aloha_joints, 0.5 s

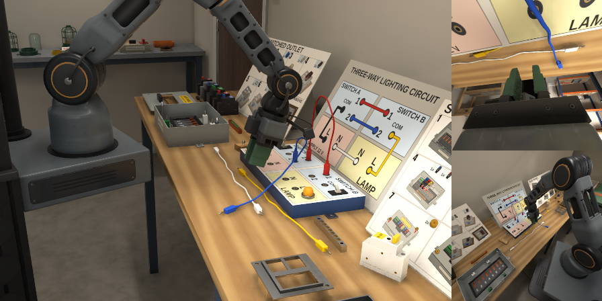R joints 33 38 103 -4 58 -11, 390 -226 85, -31 12 -94, -32 -95 -2, 23. Torso joints 564. Base. Camera -266 -1045 492, 54 77 -35, 82 -57 1
[0.569, 0.666, 1.799, -0.077, 1.007, -0.193, 0.24, 0.564, 0.000, 0.000, 0.000]

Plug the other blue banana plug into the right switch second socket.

[0.553, 0.852, 1.613, -0.381, 1.375, -0.370, 0.24, 0.564, 0.000, 0.000, 0.000]
